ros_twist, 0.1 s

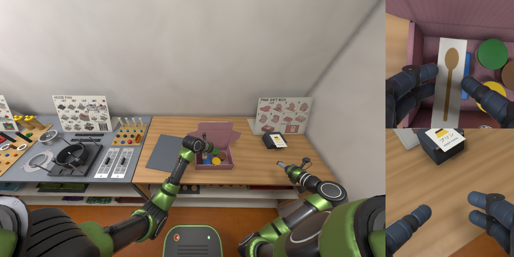R 425 -508 192, 67 -32 -67, -47 -88 -5, 40, tips 0 -29 145, 12 28 147, -12 28 146. L 558 -77 129, 41 -4 -91, -3 -100 3, 25, tips 0 21 145, 12 -21 147, -12 -21 146. Base. Head 0 48. Camera 112 -2 838, 67 0 -74, 0 -100 0

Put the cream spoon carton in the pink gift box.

right_twist: {linear: {x: 0.000, y: 0.000, z: 0.000}, angular: {x: 0.00, y: 0.00, z: 0.00}}
right_gripper: {position: 0.040}
right_thumb: {thumb_x: 0.000, thumb_y: 0.000, thumb_z: 0.000}
right_index: {index_x: 0.000, index_y: 0.000, index_z: 0.000}
right_middle: {middle_x: 0.000, middle_y: 0.000, middle_z: 0.000}
left_twist: {linear: {x: 0.002, y: -0.019, z: 0.000}, angular: {x: 0.00, y: 0.00, z: 0.00}}
left_gripper: {position: 0.010}
left_thumb: {thumb_x: 0.000, thumb_y: 0.000, thumb_z: 0.000}
left_index: {index_x: 0.000, index_y: 0.000, index_z: 0.000}
left_middle: {middle_x: 0.000, middle_y: 0.000, middle_z: 0.000}
cmd_vel: {linear: {x: 0.000, y: 0.000}, angular: {z: 0.00}}
head: {pan: 0.00, tilt: 0.00}
